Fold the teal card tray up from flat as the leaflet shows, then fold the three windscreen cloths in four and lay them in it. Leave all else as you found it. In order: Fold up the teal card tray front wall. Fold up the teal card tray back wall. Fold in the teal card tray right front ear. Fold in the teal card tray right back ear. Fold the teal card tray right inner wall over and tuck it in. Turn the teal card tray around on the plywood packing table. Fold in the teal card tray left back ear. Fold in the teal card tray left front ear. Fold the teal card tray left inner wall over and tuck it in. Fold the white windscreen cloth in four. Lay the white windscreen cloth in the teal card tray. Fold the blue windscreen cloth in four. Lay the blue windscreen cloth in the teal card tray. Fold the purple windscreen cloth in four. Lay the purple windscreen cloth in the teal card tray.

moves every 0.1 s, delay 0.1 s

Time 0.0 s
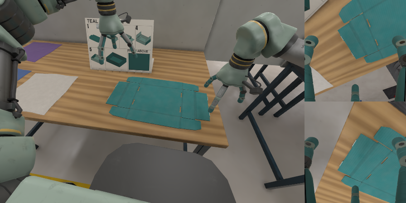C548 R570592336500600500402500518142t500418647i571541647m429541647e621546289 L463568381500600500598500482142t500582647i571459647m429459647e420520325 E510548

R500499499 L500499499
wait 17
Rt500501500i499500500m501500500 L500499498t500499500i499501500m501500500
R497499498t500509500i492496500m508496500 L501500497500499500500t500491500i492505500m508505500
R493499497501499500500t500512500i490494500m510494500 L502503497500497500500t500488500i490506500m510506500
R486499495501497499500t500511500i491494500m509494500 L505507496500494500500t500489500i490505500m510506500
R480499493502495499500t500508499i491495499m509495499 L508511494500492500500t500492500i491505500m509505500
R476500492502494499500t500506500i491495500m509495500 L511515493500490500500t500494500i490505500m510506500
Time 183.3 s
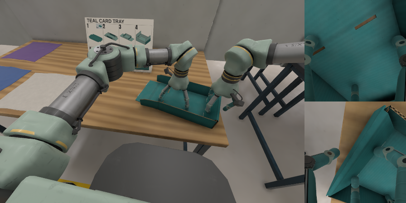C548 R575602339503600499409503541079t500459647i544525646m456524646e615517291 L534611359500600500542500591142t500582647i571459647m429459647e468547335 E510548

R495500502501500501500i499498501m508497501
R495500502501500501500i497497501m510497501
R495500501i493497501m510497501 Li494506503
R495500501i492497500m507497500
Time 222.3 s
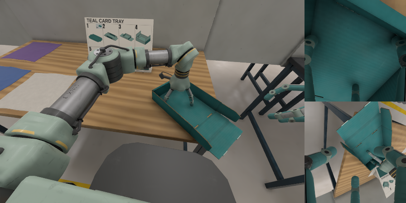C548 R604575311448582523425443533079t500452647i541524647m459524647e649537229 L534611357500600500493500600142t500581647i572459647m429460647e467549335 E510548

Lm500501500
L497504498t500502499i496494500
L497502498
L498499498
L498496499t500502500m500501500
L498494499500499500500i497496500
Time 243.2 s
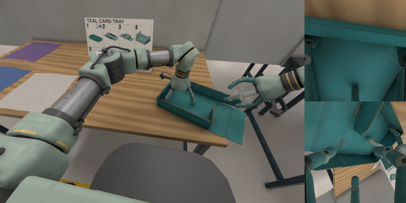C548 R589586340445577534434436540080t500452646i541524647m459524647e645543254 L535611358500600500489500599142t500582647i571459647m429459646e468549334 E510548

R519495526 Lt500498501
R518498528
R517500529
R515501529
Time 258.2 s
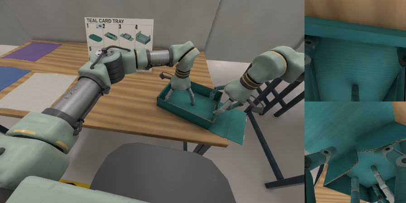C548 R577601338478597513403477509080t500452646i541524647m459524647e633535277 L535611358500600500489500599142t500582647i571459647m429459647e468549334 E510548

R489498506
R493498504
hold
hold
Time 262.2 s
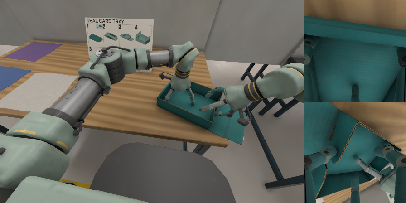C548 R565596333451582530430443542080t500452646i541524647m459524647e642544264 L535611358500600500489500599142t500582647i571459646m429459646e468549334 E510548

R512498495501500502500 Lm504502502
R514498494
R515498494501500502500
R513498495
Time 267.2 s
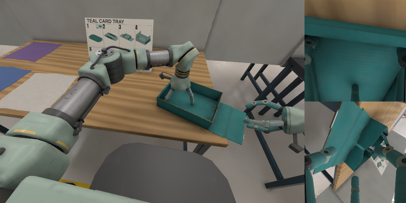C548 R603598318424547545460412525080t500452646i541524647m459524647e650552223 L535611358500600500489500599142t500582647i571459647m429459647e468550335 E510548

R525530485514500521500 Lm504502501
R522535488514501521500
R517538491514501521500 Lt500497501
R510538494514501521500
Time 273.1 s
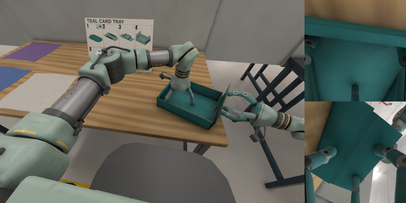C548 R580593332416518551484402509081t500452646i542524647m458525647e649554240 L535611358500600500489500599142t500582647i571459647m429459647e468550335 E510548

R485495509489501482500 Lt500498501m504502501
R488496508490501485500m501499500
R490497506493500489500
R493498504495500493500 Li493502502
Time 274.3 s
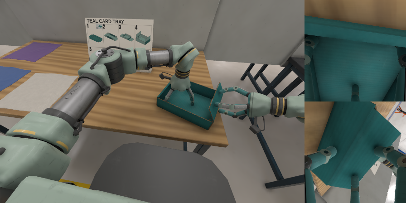C548 R576592335423543547463410522079t500452646i542525646m460523646e648544246 L535611358500600500489500599142t500583647i571459646m429459646e468550335 E510548

R497500501495500494500i500499501m498502501
R495500501493499491500
R494501502492499488500m497502501
R493502503491499487500e491475522
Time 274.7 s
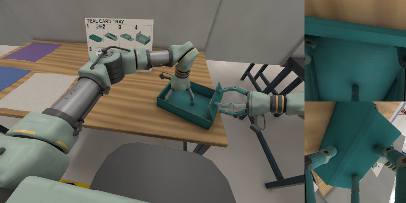C548 R575592335427551545456414526080t500452646i542525647m459524647e647539249 L535611358500600500489500599142t500583647i571459647m429459647e468550335 E510548

R492503503491500486500e490474522
R492503504490500486500m498501500e490477522
R492503503490500486500i500498500e488478524 Lm504501502
R492503504490500486500e487479525
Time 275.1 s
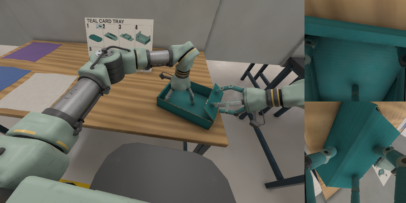C548 R574593336435564540445424533081t500452646i542524647m458525647e644531254 L535611358500600500489500599142t500582647i571459647m429459647e468550335 E510548

R493504503490500485500i500499499e486481526
R493504503491500485500m500500499e486482525
R493505503491501485500e485484526 Li493502503
R493505503491501485500m500499499e485486526
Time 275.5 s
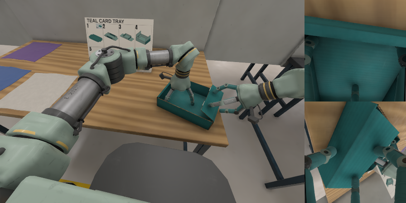C548 R573594337445577534434436539081t500452646i542524646m457525646e640525261 L535611358500600500489500599142t500582647i571459647m429459647e468549335 E510548

R493505503491501486500m501499500e484489527 Lt500498500
R494505503491500487500i500500501e485493526
R495505502492500489500e487496522
R496504501494500492500e490498517
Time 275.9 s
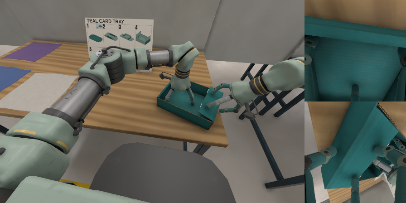C548 R572596338456586527426449544080t500452646i542523646m458524646e636522268 L535611358500600500489500599142t500582646i571459647m429459647e468550334 E510548

Ri499501501e494501511
R497502500498501497500 Lt500498501
hold
hold
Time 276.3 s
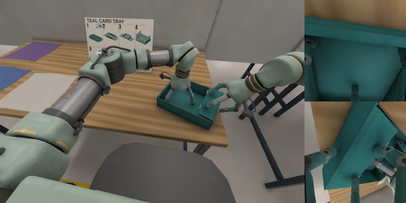C548 R571596338460588525424453546080t500452646i542524647m458524646e635522270 L535611358500600500489500599142t500582646i571459647m429459647e468549334 E510548

hold
Lm504502501
R499502499499500499500t500502500i498498500m502499500 Li493502502
R498503500497500497500t500506500i493495499m508496499 Lt500497502
R497504500495500494500t500514498i482489496m518490496e492499513
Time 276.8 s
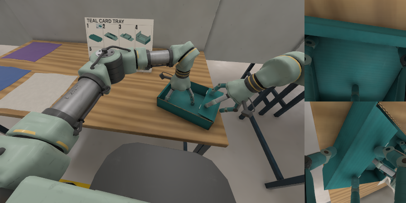C548 R571596338461589525424454546077t500454646i541525647m460523646e634521270 L535611358500600500489500599142t500583646i571459647m429459646e468549334 E510548

R497506501494500491500t500522495i472483492m527485492e488497518 Lt500496502
R496507501493500490500t500496501i503501501m495503502e486498521 Lm504501502
R496507501493500489500t500490502i513506503m484508504e484495522
R495506501493500489500t500487502i521510504m477512505
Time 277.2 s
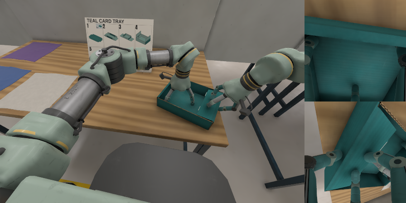C548 R571598338469593520420464548061t500458646i531519645m468519646e631520275 L535611358500600500489500599142t500582647i571459646m429459646e468549335 E510548

R495507500493500489500t500495501i516507502m484508501
R496506500493500490500t500500499i511504501m494503500
R497504500495500493500t500502499m502499499 Lt500497501
Rt500502500i503499500m505497499
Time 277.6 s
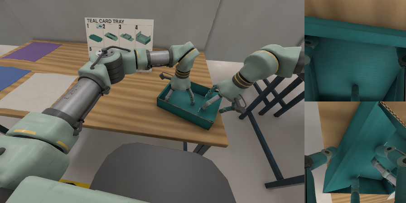C548 R570600338479597513417475550084t500454646i546527647m455526647e625517281 L535611358500600500489500599142t500582647i571459646m429459647e468550334 E510548

Ri501498500m506497500
Ri499497500m505497500
Ri497497500m505497500
Ri496497500 Li494502503
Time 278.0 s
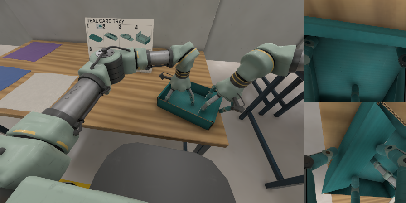C548 R570600338481597512417477551080t500455647i546525647m460524647e625517281 L535611358500600500489500599142t500582647i571459646m429459647e468550334 E510548

R499500500499500499500t500504500i498499500m505497500 Lt500498500
R499501500498500497500t500505500i490496500
R499503500497500494500i490495500m504497500e490500511 Li494503503
R498504500495500493500m504497500 Lt500498501
R499504500495500492500t500507498i493496498m508494498e487503516
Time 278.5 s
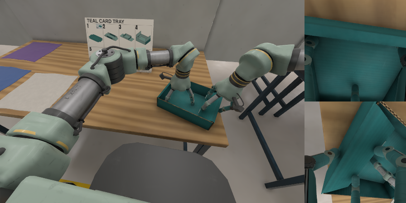C548 R570600338483598511416480551071t500459647i540524647m463522647e623516283 L535611358500600500489500599142t500582646i571459647m429459647e469550334 E510548

R499505500494500491500t500518495i479487494m522487493e485501517
R499505500495500491500t500527491i470482488m531481487 Lm504502501
R498504500495500491500t500519495i481488494m520487493
R497503501495500492500t500515497i495496499m506495499e483500516 Lt500497501
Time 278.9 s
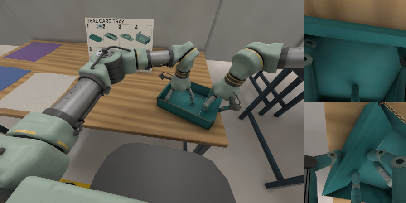C548 R571602338492600505415491552033t500468645i518512641m484511640e619516287 L535611358500600500489500599142t500582646i571459647m429459646e469550334 E510548

R496502502496500494500t500509499i508503505m493502505 Li493502502
Rt500506499i512505505m490504506 Lt500496502
Rt500504499i512505504m488505505 Li493501502m504502502
R497501501t500503499i510504502m489504504
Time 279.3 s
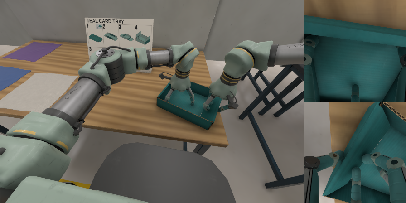C548 R571602338498600501415498552038t500468646i523514644m483513643e615515290 L535611358500600500489500599142t500583646i571459647m429459646e468550335 E510548

Ri507503502m491503503
Rt500503500i506503501m492502502
Rt500503500
Rt500503500i503502500m495500501
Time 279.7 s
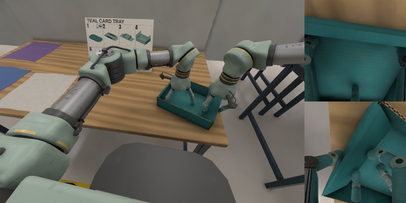C548 R571602338499600501415498552051t500466647i531518646m475517645e615515290 L535611358500600500489500599142t500582647i571459647m429459646e469549334 E510548

Rt500503499i503501500m496500501
R498501500t500504499i500499500m498498501
R499503500t500511497i492495498m506494498
R500504499500500499500t500519494i481489494m516488494 Lm504502503
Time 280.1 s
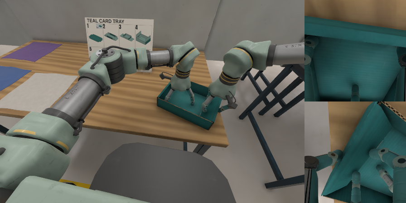C548 R571602338499600501415498552053t500465647i532518646m473518646e615515290 L535611358500600500489500599142t500582647i571459647m429459646e469549334 E510548

R500506499t500526490i474485489m524484488
R500506499t500522492i482489492m518487491 Lt500497501
R499507500t500513496i498498500m503496499
R498507500499499500500t500507498i510504505m491502505
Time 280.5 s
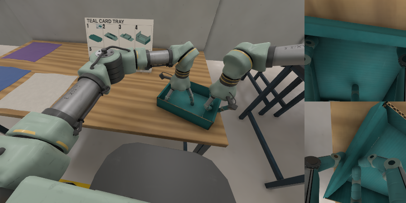C548 R572603337500600501415499552019t500473644i511508638m492508638e615516290 L535611358500600500489500599142t500582647i571459647m429459647e468550335 E510548

R498509500t500503500i515507507m486505507e501510504 Lm504501501
R499509500t500501500i514507505m485505506e502512504
R499507500500500500500t500500501i511505503m488504504e503510502
Rt500499500i508504501m491502502e503508501
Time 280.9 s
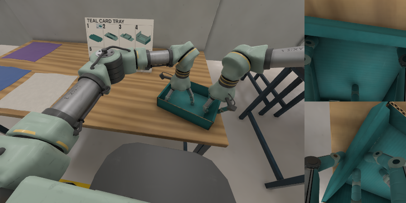C548 R572606337500600500414500552041t500471646i526516645m479515644e616518291 L535611358500600500489500599142t500582647i571459647m429459647e469550334 E510548

Ri506503501m492501501 Lt500498501
Rt500499500i505502501m494500501 Lm504502501
Rt500503500i500499501m499498501
Rt500507499i494496499m504495499 Li494503502
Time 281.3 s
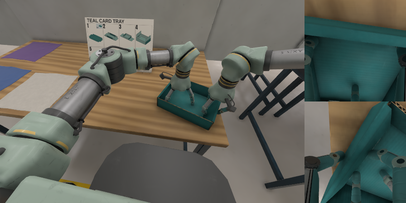C548 R568610335500600500415500553050t500469646i532519646m474518645e612522288 L532615356500600500490500600142t500582647i571459647m429459646e465553334 E510548

Rt500511497i487492497m510491497
R500501499t500518493i479487491m520486491
R500502499t500523490i475485488m524483487 Lt500498500
R500503499i482488490m519487489
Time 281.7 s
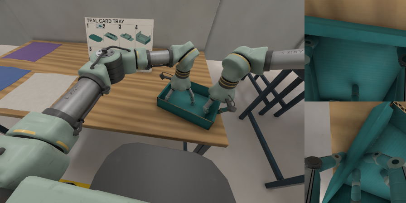C548 R572606337500600500415500552023t500475645i514510640m489510640e617519290 L535611358500600500489500599142t500582647i571459646m429459646e468550334 E510548

R499503500t500521492i490492495m511490494
R499504500t500516495i500496501m501494500 Lt500498501i493502503
R500505499t500511497i506499504m495497503
R500507499t500508498i510501505m492498504 Lm504501502
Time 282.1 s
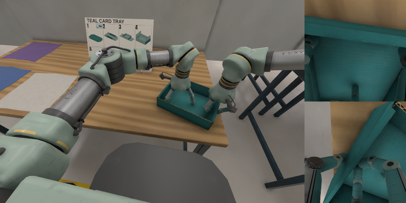C548 R573606337500600501415500552017t500476646i509510639m494510639e617519290 L535611358500600500489500599142t500583646i571459646m429459646e469550334 E510548

R501508499t500506498i512502505m489500505 Lt500497501
Rt500504499i512502504m488500505
Rt500503500i509501503m489499504
Rt500502500i507500502m491499503
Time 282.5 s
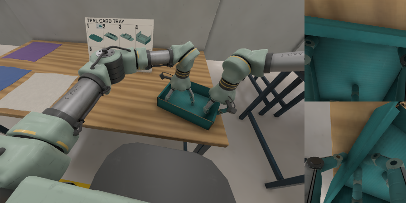C548 R569612335500600500415500553031t500476646i520515645m485515644e613524288 L532615357500600500490500600142t500582646i571459646m429459647e465553334 E510548

Rt500501500i506500501m493498502
Ri505500501 Lt500497502
Rt500501500m495498501
Rt500503499i500498500m498497500 Lt500496502
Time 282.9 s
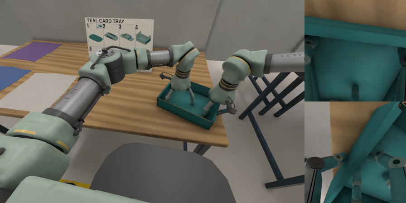C548 R569612335500600501415500553038t500475646i526516646m480516645e613524288 L532615356500600500490500600142t500582647i571459646m429459647e465553334 E510548

R500501499t500510496i490493496m507491496
R501500498t500518492i480487491m518486490
R503500497t500523489i474483486m524482485 Lt500497501
R503500497i479484488e504506499
R504501497t500524488i484485489m517483488e505509499
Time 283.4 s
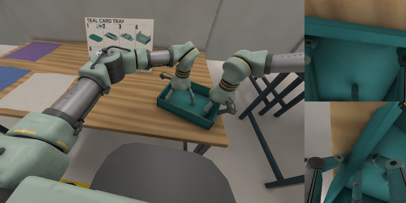C548 R570612334500600501415499553021t500478646i511514641m491514641e614524287 L532615356500600500490500600142t500582647i571459646m429459647e465553334 E510548

R504501496t500523489i489485492e506509498
R505501496m511483491e505508498
R505501496 Lt500498501
hold
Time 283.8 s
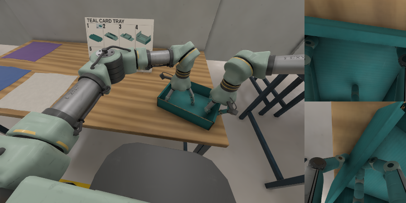C548 R570612334499600501415499553019t500480645i508515641m494515641e616526286 L532615356500600500490500600142t500582647i571459646m429459647e465553334 E510548

hold
Lt500498500i494503503m505502502
hold
hold
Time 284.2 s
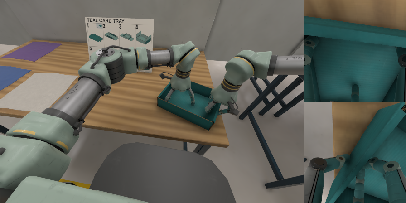C548 R571612334499600501415498553020t500481645i508516641m494516641e617526286 L532615356500600500491500600142t500582646i571459647m429459647e466553334 E510548

R505501496499500500500t500524486i486481488m515479486
R505501496500500501500t500525486i485480487m516478485
R506501495501500502500t500527485i483479486m518477484
R506501495501500502500
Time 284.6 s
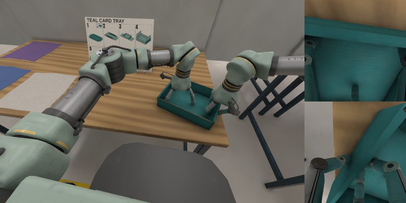C548 R571612333497600502415497553016t500484645i507514641m495514640e618527285 L532615356500600500490500600142t500582646i571459647m429459647e466553334 E510548

R505500496501501502500t500525485i483480486 Lt500498501
R504499496501501503500t500524486m518480484 Li494503502
R504499497502500503500m518481484
R503497497503500504500t500521487i482485486 Lt500497502i494503502
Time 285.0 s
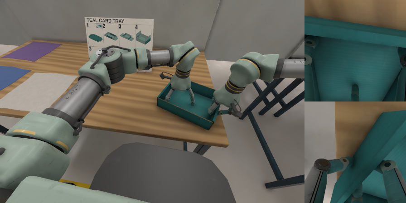C548 R572612333494600504416493553005t500489643i507509640m496509640e620528282 L532615356500600500490500600142t500582646i571459647m429459647e465553334 E510548

R503497497i482484485m519483484
R504497497502500503500t500521487i481484484 Lt500496502
R503498497502500503500m520482483
R503498498501500502500 Lt500497501
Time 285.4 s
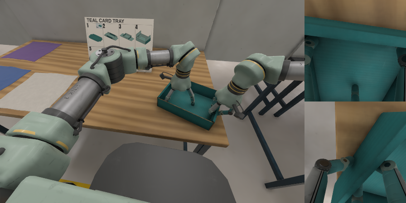C548 R573612332491599506416489553006t500490644i507510641m497510641e623529280 L532615356500600500490500600142t500582647i571458646m429459647e465553334 E510548

Rt500522487i480483483m520482482 Lm505503502
Rt500522485m519481482
Li495505503
Lt500498501
Lt500498500
R501499499499500498500 Lt500499500
R500500499498500496500
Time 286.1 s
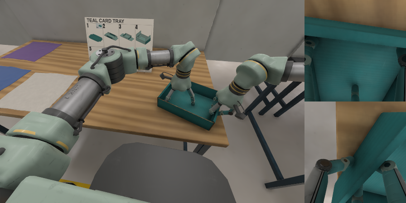C548 R573612332490599506416488552006t500490644i507510641m497510641e623529280 L532615356500600500490500600142t500582647i571458647m429459646e465553334 E510548

R500501499497500495500 Li495505502
R500502500496500494500 Lm505504502
R500503500496500494500
R500504500496500493500
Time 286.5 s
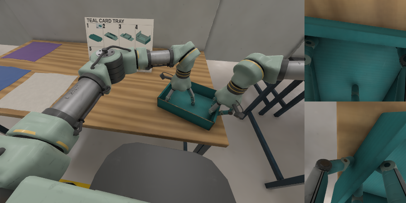C548 R576609334494600504415493552005t500490644i507510641m497510641e624524285 L535611357500600500489500599142t500582646i571459646m429459646e469549334 E510548

R500505500496500493500 Li496505503
R500506499496500493500
R500506499 Lt500498501
Rt500522485 Lm505503503
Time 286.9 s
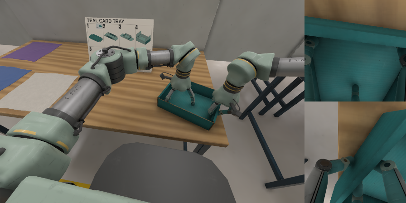C548 R573613333501600500415501553005t500490644i507510641m497509641e616526286 L532615356500600500490500600142t500582646i571459647m429459646e466553334 E510548

R501506499 Li496505502
Rt500523485i481483484 Lt500497501
hold
hold
